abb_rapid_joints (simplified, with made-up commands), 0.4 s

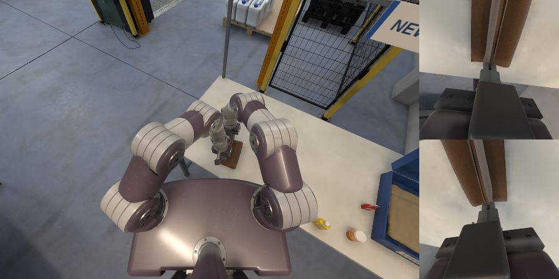R joints -12 67 32 53 -16 35 -131, 486 -136 874, -8 -18 -98, 38 90 -20, 4. L joints -36 55 45 65 45 16 -30, 355 -82 874, -7 -19 -98, -39 -90 20, 4. Torso joints 893. Base. Head 0 62. Camera 8 -1 1749, 47 0 -88, 0 -100 0
T_ROB_R: MoveAbsJ [-12.1,67.2,32.0,53.5,-16.5,35.3,-130.6], v10, fine, tool0;
T_ROB_R: g_MoveTo 4.5;
T_ROB_L: MoveAbsJ [-36.5,54.9,44.8,65.4,44.9,16.1,-30.4], v10, fine, tool0;
T_ROB_L: g_MoveTo 3.9;
Set_torso [892.8];
Set_base [0.0,0.0,0.0];
Set_head [-0.1,62.1];

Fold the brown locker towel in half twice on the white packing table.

T_ROB_R: MoveAbsJ [-9.4,60.1,35.2,59.6,-15.8,31.2,-133.5], v80, fine, tool0;
T_ROB_L: MoveAbsJ [-40.2,54.1,38.6,72.0,37.9,15.1,-19.9], v80, fine, tool0;
T_ROB_L: g_MoveTo 2.2;
Set_base [0.1,0.2,0.0];
